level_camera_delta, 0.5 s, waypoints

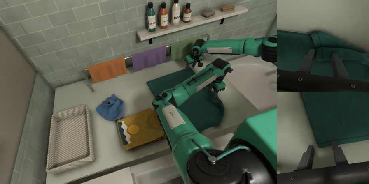R 283 788 913, -8 96 26, -96 0 -29, 40. L 352 782 639, 1 100 -1, 28 -1 -96, 39. Base. Camera 820, -10 74 67, 99 13 0

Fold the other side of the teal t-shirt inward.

R500511501500500500503 L500516501500500500500 B500500500
